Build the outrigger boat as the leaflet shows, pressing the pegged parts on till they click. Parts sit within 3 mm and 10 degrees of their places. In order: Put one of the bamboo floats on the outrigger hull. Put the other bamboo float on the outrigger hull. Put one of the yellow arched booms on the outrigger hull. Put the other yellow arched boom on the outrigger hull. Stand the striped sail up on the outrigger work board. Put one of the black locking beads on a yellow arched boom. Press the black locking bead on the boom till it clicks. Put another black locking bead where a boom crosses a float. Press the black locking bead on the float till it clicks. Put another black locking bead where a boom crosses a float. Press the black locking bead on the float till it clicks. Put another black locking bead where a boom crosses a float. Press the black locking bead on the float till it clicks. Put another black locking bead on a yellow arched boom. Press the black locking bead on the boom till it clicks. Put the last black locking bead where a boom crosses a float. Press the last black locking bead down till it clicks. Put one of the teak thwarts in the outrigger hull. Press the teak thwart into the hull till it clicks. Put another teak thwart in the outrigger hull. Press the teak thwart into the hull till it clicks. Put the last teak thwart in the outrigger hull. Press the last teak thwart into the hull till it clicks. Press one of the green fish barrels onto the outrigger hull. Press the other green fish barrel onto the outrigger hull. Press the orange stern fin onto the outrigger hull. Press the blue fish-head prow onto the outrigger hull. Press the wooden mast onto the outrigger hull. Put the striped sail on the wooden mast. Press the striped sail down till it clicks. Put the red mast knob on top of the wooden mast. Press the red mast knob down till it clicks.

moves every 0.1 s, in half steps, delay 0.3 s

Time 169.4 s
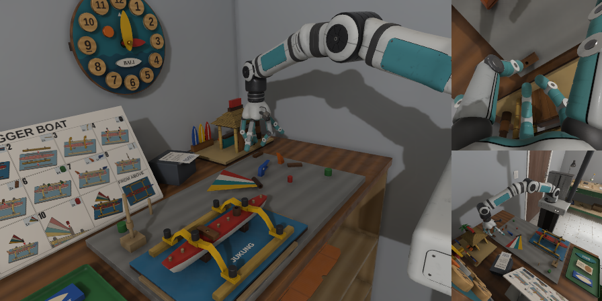C520 R524590513500600500424500566029t500477647i611464631m513518647r487518647l389464631e570503425

hold
R500498497
hold
R500498497
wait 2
R500516497
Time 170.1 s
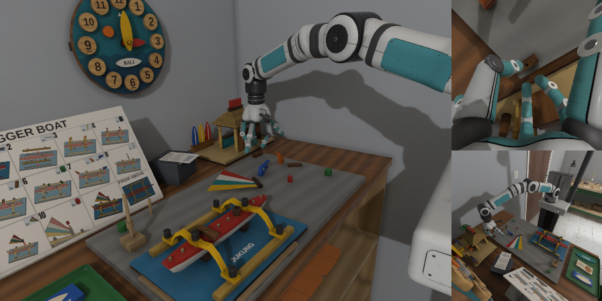C520 R524591513500600500424500565029t500477647i611464631m513518647r487518647l389464631e570503425

R500536497
R500542497
R502532499
R502518499
hold
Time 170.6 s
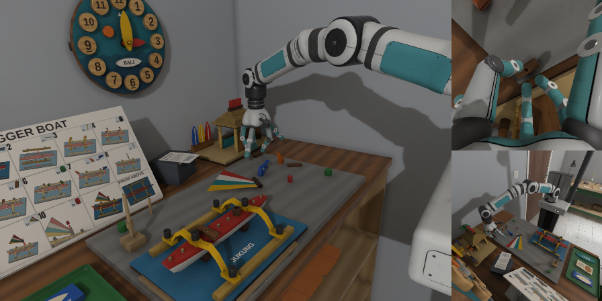C520 R524596513500600500424500565029t500477647i611464631m513518647r487518647l389464631e570505426

Rm500501500
hold
Rt500502500m499499500r501499500
Rt500505500m497496500r503496500
hold
Rt500506500m497496500r503496500
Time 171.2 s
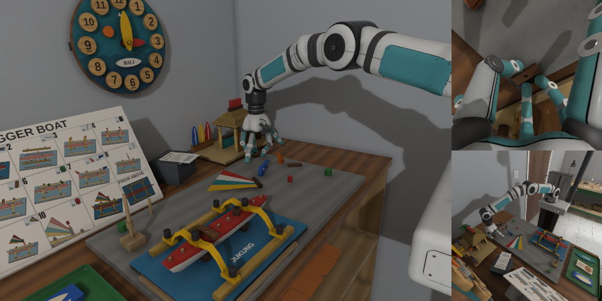C520 R523600513500600500424500565028t500477646i611464631m513518646r487518647l389464631e569507426

Rt500505500m497496500r503496500
Rt500506500m497496500r503496500
Rt500506499m497496500r503496500
Rt500503498m499499499r501499499
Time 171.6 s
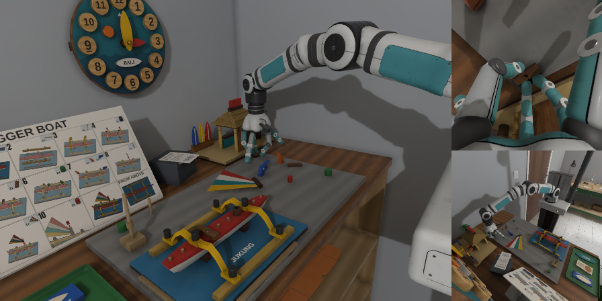C520 R524600513500600500424500565020t500481647i611464631m510514647r490514647l389464631e569508426

Rt500506496i500500499m498497497r502497497l500500499
Rt500508495i497501503m497495496r503495496l503501503
R502500499t500508496i495502504r502496497l505502504
R502490499t500507497i495501504m498496498r502496498l505502504
